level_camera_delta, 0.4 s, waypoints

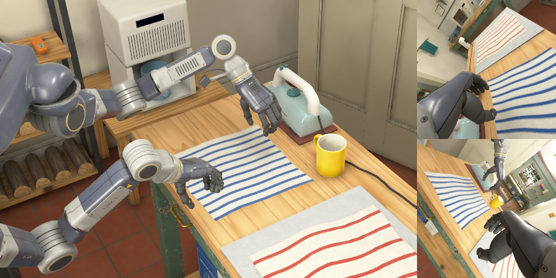R -91 1040 1108, 20 98 -2, 65 -12 75, 50, tips 14 15 124, 21 79 125, 4 80 125, -12 80 122, -28 82 109. L 66 1059 1388, 10 99 6, -65 2 76, 50, tips 15 -15 124, 21 -79 125, 4 -79 125, -12 -80 122, -28 -82 109. Camera 1192, -4 62 78, 100 7 0

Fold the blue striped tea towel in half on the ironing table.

R491526564495448493501t500500500i500500500m500499500r500500500 L540556524504522496501t500500500i500500500m500500500r500500500
